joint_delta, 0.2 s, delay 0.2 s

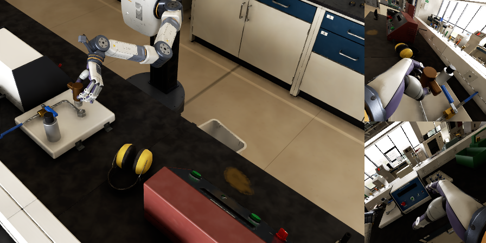R joints 113 47 -61 132 -114 91 -36, 455 -79 1125, 53 74 -42, 81 -59 0, 96, tips 15 -12 123, 21 106 124, 4 106 125, -13 107 122, -28 104 102. L joints 81 34 -48 61 14 -74 116, 822 417 979, 83 -9 -55, -11 -99 0, 31, tips 14 -24 123, 24 -69 126, 3 -71 125, -13 -65 121, -28 -86 110. Torso joints 465. Camera 1430 1414 1939, -56 -44 -70, -66 75 6

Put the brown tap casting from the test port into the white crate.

R501500501501502501501500 L494511498523496496497485t505455477i496528489m502517494r501504498l500498500
